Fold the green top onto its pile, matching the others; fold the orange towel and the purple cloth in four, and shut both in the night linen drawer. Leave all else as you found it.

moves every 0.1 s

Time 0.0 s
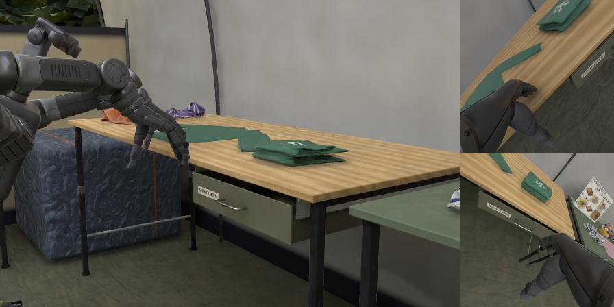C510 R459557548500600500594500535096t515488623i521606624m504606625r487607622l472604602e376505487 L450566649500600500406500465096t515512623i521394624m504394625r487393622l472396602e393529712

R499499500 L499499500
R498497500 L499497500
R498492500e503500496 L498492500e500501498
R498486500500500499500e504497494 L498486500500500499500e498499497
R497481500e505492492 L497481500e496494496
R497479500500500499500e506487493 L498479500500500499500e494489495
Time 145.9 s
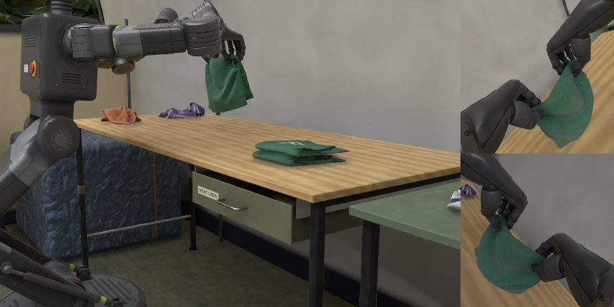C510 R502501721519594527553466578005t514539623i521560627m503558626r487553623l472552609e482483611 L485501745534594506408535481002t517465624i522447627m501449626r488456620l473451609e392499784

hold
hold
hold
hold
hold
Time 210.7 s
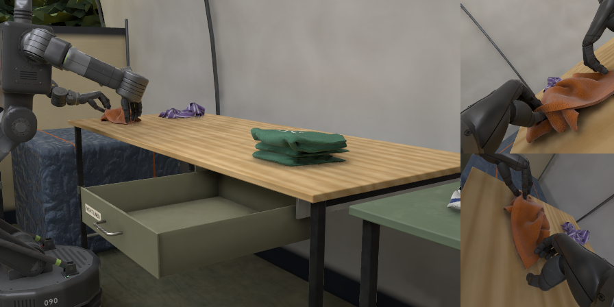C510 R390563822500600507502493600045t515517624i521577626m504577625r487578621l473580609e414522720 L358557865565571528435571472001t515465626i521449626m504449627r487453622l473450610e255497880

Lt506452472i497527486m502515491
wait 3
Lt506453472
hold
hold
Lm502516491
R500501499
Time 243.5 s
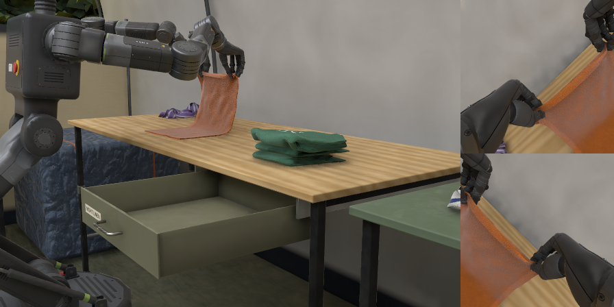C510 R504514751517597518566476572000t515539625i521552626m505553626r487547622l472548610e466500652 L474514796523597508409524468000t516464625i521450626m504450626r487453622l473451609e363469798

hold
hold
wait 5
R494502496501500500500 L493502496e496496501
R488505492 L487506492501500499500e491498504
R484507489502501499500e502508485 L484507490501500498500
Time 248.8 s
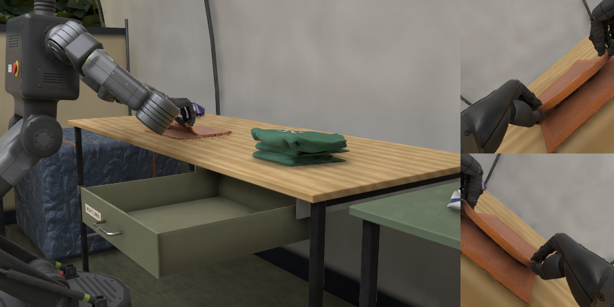C510 R461556723536585539558447562000t515539625i521552626m505553626r487547622l472548610e451535613 L432556768550585518420553472000t516464625i521450626m504450626r487453622l473451609e336502807

hold
R498502498 L497502498
R496504497 L495504496
R495505496500499500500 L494505496500500499500
R495505496 L494505496
R496506496 L494505496500499499500
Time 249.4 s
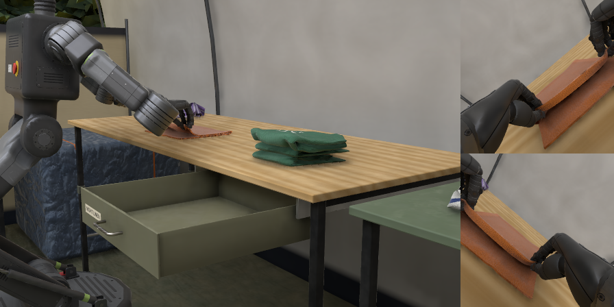C510 R460558722536585539557447562000t515539625i521552626m505553626r487547622l472548610e450536611 L430558767550585518420553472000t516464625i521450626m504450626r487453622l473451609e335504807

R496506497501499499500 L494505495
R496505497e499499496 L495505495
R496505497e499499496 L494506495
R496505496 L494505496501499499500
R496505496500499500500 L495504496
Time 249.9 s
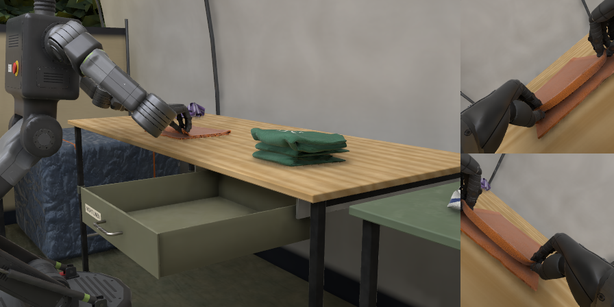C510 R458561721536584540556446562000t515539625i521552626m505553626r487547622l472548610e448537609 L427561765551584518421554471000t516464625i521450626m504450626r487453622l473451609e335507806

R497503497 L496503497
hold
hold
hold
R500498500t506540477i497476488m500487493r500502500l500503500 L501498500499500500500t505458477i497523488m501512493r500498500l499498500
R500497501500501499500t502519491i499496498m499500497r499512501l498511501 L501497500t502479491i499506496m500499497r499489501l498491501
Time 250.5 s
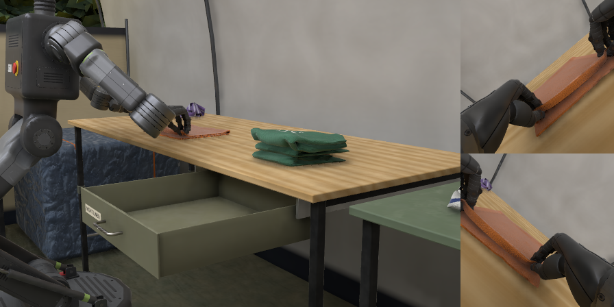C510 R457562720536584541556446563000t515539625i522553626m505553626r487547622l472549610e448537608 L426562764551584519421554471000t516464625i521449626m504450626r487452622l473450609e335508806

Rt500492499i499512500m499513499r499524502l499521500 Lt499505499i500486500m500485500r499477502l497481501
Rt500482500i499517500m499517500r500520500l500519500 L500498500t499516500i500480500m500482500r500483500l500480500
Rt500479501i500520499m499516500r501512499 Lt499519500i499480499m500481499r501491499
Rt500487501i500510499m500508500r501505498l501507499 Lt500512500i500489499m500490499r501494498l501492499
Rt500496500i500502499m500502500l501504499 L499499500t500503500i500497500m500497500l501496499
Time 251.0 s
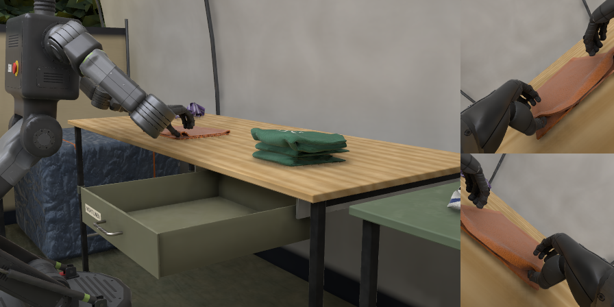C510 R457562720537584540556445562037t515522624i521574626m504573625r487571622l472572610e448537609 L427562764551584518421554471036t515478624i521427625m504427625r487431622l472428610e335508806

Lt500501500
R497497497500499500500 L496497498500501500500
R495495495 L494494496i500501500
R493493494500499500500 L492493496500501501500
R493493494499499501500t500501500 L492493496500501501500
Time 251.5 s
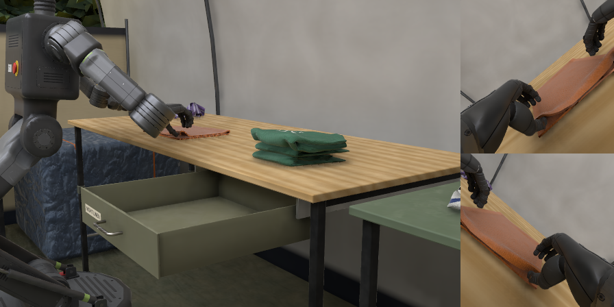C510 R456560719536584541555445563036t515521624i521572625m504572626r487572621l472574609e448536607 L424560763551584518421554472036t515479624i521428625m504428625r488428621l472425609e333507806

R493493494499498501500t500501500 L492493496
R493493495 L492493496500501500500
R493493495500499500500 L492493496500502501500
R494492494499498501500 L493492497500503502500e494490503
R502484493495495503500 L496484504499506505500e488477504
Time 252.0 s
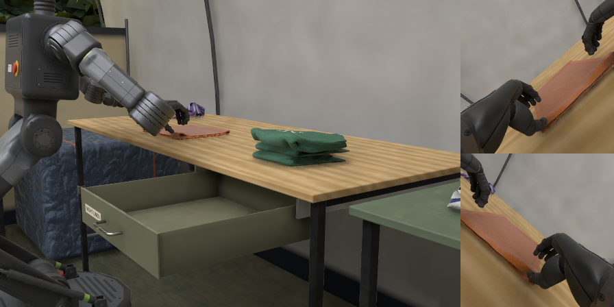C510 R452557716534585540554447565035t515522624i521572625m504572626r487572621l472574609e448535605 L420557761550585516419552474036t515479624i521428625m504428625r488428621l472425609e330505807

R510475492492491504500 L499475511499509509500
R514469491490489505500 L500470515499511511500
R513470490490489506500 L500470514499512512500
R512469491490489506500 L500469514499512512500
R512470491490489506500 L500470514499512512500
